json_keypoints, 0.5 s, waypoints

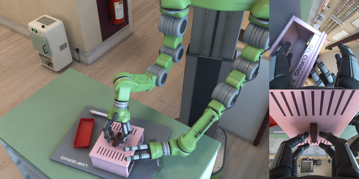R 618 -317 132, 51 -2 -86, 4 100 1, 27, tips 18 -22 147, 18 22 147, -18 22 147, -18 -22 147. L 659 -254 100, 46 -89 -2, 44 21 87, 126, tips 18 74 147, 18 -73 147, -18 -74 147, -18 74 147. Base. Camera 1236 15 1077, -68 -26 -69, -31 95 -4
{"right": {"points": [556.8, -314.9, 234.7, 617.4, -340.6, 131.6, 619.5, -293.3, 131.9], "thumb": [18.4, -21.7, 146.7], "index": [18.4, 21.6, 146.7], "middle": [-18.4, 21.6, 146.7], "ring": [-18.4, -21.6, 146.7]}, "left": {"points": [603.5, -147.8, 101.4, 691.0, -238.6, 163.4, 627.3, -269.7, 35.7], "thumb": [18.4, 74.0, 146.6], "index": [18.4, -72.8, 147.0], "middle": [-18.4, -74.1, 146.5], "ring": [-18.4, 74.0, 146.6]}, "base": [0.0, 0.0, 0.000]}

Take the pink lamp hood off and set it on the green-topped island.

{"right": {"points": [556.8, -314.9, 234.4, 618.0, -327.1, 131.4, 618.9, -306.8, 131.5], "thumb": [18.4, -12.0, 146.7], "index": [18.4, 12.2, 146.7], "middle": [-18.4, 12.1, 146.7], "ring": [-18.4, -12.1, 146.7]}, "left": {"points": [603.6, -147.7, 101.2, 691.0, -238.5, 163.3, 627.5, -269.6, 35.5], "index": [18.4, -75.4, 146.0]}, "base": [0.1, 0.1, 0.000]}
